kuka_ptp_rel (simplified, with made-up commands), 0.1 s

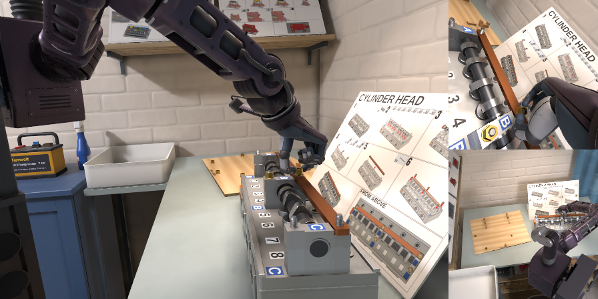R joints 56 118 -91 101 101 -19 -1, 262 -573 132, 0 0 -100, 94 -34 0, 8, tips 15 25 90, 15 53 91, 6 38 58, -8 34 53, -18 33 47. Torso joints 696. Base. Camera -214 -808 294, 74 64 -21, 65 -76 -5

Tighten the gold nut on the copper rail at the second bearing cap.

GRIP(6.8)
SET_thumb({thumb_x -3.9, thumb_y 1.3, thumb_z -0.1})
SET_index({index_x 3.9, index_y -1.4, index_z -0.1})
